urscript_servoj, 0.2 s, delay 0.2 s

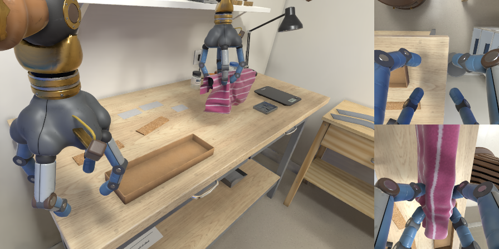R joints 49 72 -100 98 79 -89 -84, 625 -240 1108, -19 0 -98, -69 71 13, 51, tips 0 -37 179, 36 7 178, 7 33 179, -34 -6 178. L joints 78 65 -114 123 56 -85 7, 486 328 1048, 0 0 -100, -71 70 1, 79, tips 0 49 179, 49 0 179, 0 -49 179, -50 0 179. Torso joints 618. Base. Camera 161 407 1367, 59 -63 -51, -68 -72 10
servoj([0.8601, 1.2646, -1.7511, 1.7081, 1.3864, -1.5573, -1.4653]) # right
rq_move(189) # right
set_thumb([0.000, -0.037, 0.179]) # right
set_index([0.036, 0.007, 0.178]) # right
set_middle([0.007, 0.033, 0.179]) # right
set_ring([-0.034, -0.006, 0.178]) # right
servoj([1.3670, 1.1345, -1.9922, 2.1380, 0.9765, -1.4887, 0.1173]) # left
rq_move(152) # left
set_thumb([0.000, 0.049, 0.179]) # left
set_index([0.049, 0.000, 0.179]) # left
set_middle([0.000, -0.049, 0.179]) # left
set_ring([-0.050, 0.000, 0.179]) # left
set_torso([0.618])
set_base([0.000, 0.000, 0.0000])

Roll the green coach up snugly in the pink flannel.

servoj([0.8440, 1.2745, -1.7373, 1.6836, 1.4143, -1.5774, -1.4765]) # right
rq_move(209) # right
set_thumb([0.000, -0.027, 0.175]) # right
set_index([0.021, 0.000, 0.173]) # right
set_middle([0.000, 0.018, 0.173]) # right
set_ring([-0.020, 0.000, 0.172]) # right
servoj([1.3678, 1.1346, -1.9924, 2.1385, 0.9765, -1.4883, 0.1171]) # left
set_base([0.000, 0.000, -0.0002])
